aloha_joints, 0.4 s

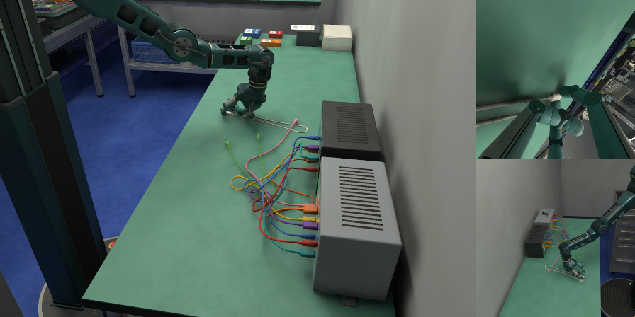R joints -33 45 35 4 -84 -133, 405 310 859, -69 19 -70, -67 19 72, 25, tips 0 30 106, 14 8 153, -14 8 153. Torso joints 730. Base. Camera 660 -893 1488, -15 82 -56, 98 18 -1
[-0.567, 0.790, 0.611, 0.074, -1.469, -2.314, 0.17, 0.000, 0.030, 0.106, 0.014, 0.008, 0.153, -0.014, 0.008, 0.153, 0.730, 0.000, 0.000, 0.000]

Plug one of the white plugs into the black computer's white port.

[-0.568, 0.783, 0.633, 0.071, -1.484, -2.312, 0.07, 0.000, 0.029, 0.106, 0.006, 0.003, 0.148, -0.004, 0.002, 0.145, 0.730, 0.000, 0.000, 0.000]
